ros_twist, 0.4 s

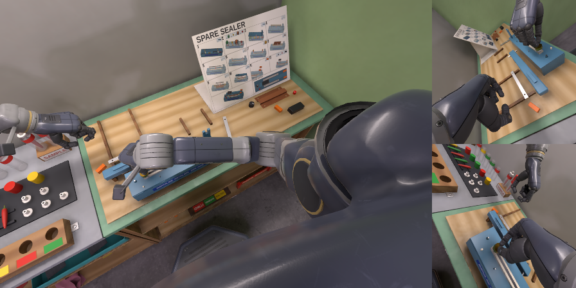R 407 46 118, 0 0 -100, 87 50 0, 0, tips 16 39 124, 17 54 124, 6 44 73, -10 40 65, -21 39 58. L 580 173 134, -1 0 -100, 0 100 0, 8, tips 17 -30 106, 18 -63 107, 7 -43 74, -10 -40 66, -21 -39 59. Base. Head -30 60. Camera 92 -33 683, 43 -25 -87, -50 -87 0

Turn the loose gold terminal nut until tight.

right_twist: {linear: {x: -0.001, y: 0.001, z: -0.001}, angular: {x: -0.01, y: 0.01, z: 0.32}}
right_gripper: {position: 0.000}
right_thumb: {thumb_x: 0.000, thumb_y: 0.000, thumb_z: 0.000}
right_index: {index_x: 0.000, index_y: 0.000, index_z: 0.000}
right_middle: {middle_x: 0.000, middle_y: 0.000, middle_z: 0.000}
right_ring: {ring_x: 0.000, ring_y: 0.000, ring_z: 0.000}
right_little: {little_x: 0.000, little_y: 0.000, little_z: 0.000}
left_twist: {linear: {x: 0.000, y: 0.000, z: 0.000}, angular: {x: 0.00, y: 0.00, z: 0.00}}
left_gripper: {position: 0.008}
left_thumb: {thumb_x: 0.000, thumb_y: 0.000, thumb_z: 0.000}
left_index: {index_x: 0.000, index_y: 0.000, index_z: 0.000}
left_middle: {middle_x: 0.000, middle_y: 0.000, middle_z: 0.000}
left_ring: {ring_x: 0.000, ring_y: 0.000, ring_z: 0.000}
left_little: {little_x: 0.000, little_y: 0.000, little_z: 0.000}
cmd_vel: {linear: {x: 0.000, y: 0.000}, angular: {z: 0.000}}
head: {pan: 0.00, tilt: 0.00}
